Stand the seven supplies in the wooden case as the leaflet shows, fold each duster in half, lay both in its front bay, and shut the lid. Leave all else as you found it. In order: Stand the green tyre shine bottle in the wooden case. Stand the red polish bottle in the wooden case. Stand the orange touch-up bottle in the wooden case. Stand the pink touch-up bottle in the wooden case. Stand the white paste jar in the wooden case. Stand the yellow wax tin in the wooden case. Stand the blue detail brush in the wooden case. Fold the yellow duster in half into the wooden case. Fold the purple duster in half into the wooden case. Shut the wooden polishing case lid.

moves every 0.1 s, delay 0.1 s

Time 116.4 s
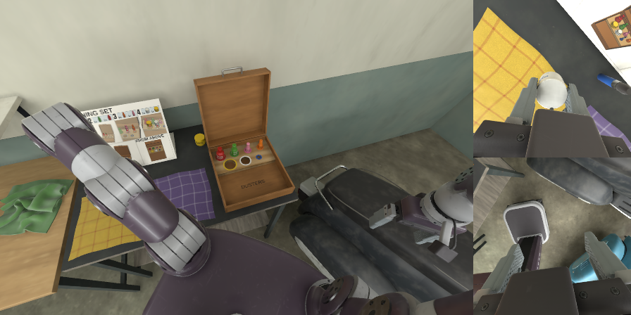C554 R603624282501600500593500464094e559532242 L374676349482597514564501576043e416566314 E521554

Re500501500 L560495504496513494500e522483510
L560495505496514494500
L559496507496514495500
L559496508496514496500
L558495509497515497500
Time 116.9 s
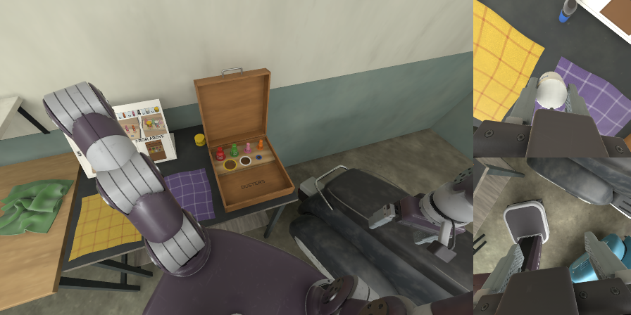C554 R603625282500600500593500464094e559532242 L405675352493599510581500559043e429558319 E521554

L558495509498515498500
L558495510498515498500
L558495511498515499500
L557495512499515499500
L557495512500516499500
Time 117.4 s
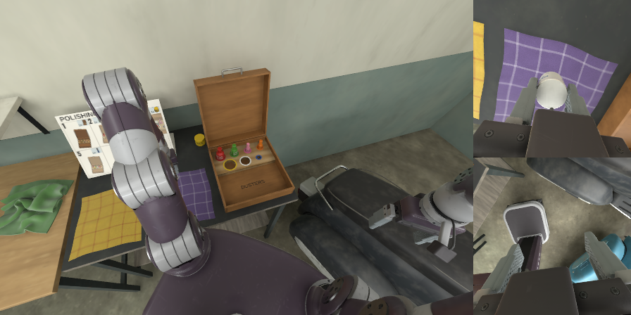C554 R603625282500600500593500464094e559532242 L434673357496600507593501536043e446553324 E521554

L557495513500516499500
L556495514501515500500
L556495516502514500500
L555495517503514500500
L555495519503514500500
